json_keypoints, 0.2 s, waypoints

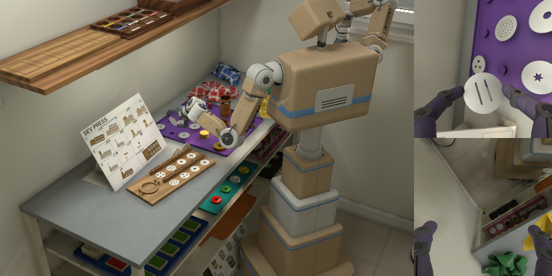R 360 -390 277, 0 0 -100, 0 100 0, 126, tips 0 -74 146, 0 74 147. L 423 534 105, 71 25 -66, -47 -54 -70, 52, tips 0 35 146, 0 -34 146. Base. Camera -1530 1181 1285, 78 -33 -53, -39 -92 0
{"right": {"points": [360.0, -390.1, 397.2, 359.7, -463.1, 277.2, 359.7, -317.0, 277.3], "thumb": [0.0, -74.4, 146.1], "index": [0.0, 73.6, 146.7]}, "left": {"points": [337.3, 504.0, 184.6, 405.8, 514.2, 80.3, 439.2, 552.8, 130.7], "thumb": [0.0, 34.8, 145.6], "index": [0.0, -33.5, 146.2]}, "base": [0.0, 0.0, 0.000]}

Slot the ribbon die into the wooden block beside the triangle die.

{"right": {"points": [359.8, -389.7, 397.4, 359.7, -462.8, 277.4, 359.7, -316.7, 277.4]}, "left": {"points": [281.0, 536.7, 195.1, 350.4, 558.6, 95.5, 385.8, 569.4, 138.7], "thumb": [0.0, 25.6, 143.9], "index": [0.0, -20.8, 143.5]}, "base": [0.1, 0.0, 0.000]}
